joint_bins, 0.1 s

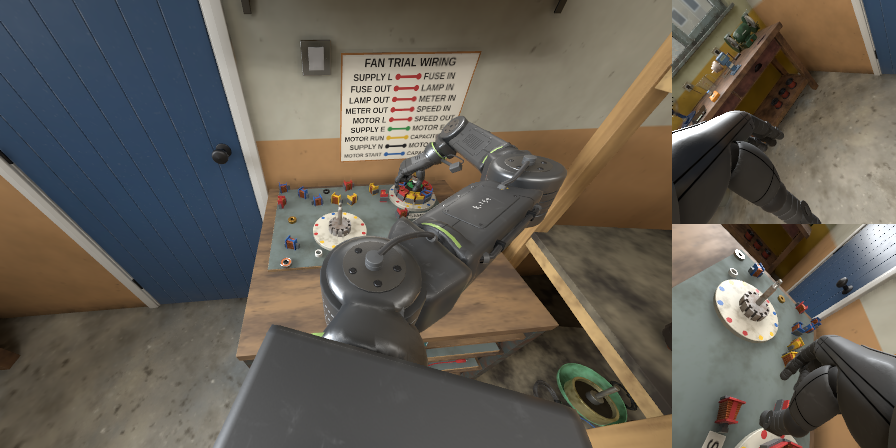R joints 88 135 -97 59 133 -76 -93, 17 -732 988, 2 -12 -99, 99 14 0, 24, tips 13 14 105, 13 65 105, 5 36 62, -8 33 55, -18 33 50. L joints -30 128 25 121 78 -44 66, 504 262 1067, 0 0 -100, -100 0 0, 81, tips 13 10 103, 18 -89 104, 3 -90 105, -11 -90 102, -24 -88 86. Torso joints 732. Base. Head -75 43. Camera 72 -81 1407, 19 -71 -68, -97 -26 0

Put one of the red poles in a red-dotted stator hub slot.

132 126 123 123 130 124 110 77 128 128 128 128 128 128 128 128 128 128 128 128 128 128 128 128 128 128 128 128 128 128 255 128 128 128 128 128 128 128 128 128 128 128 128 128 128 128 128 128 128 128 128 128
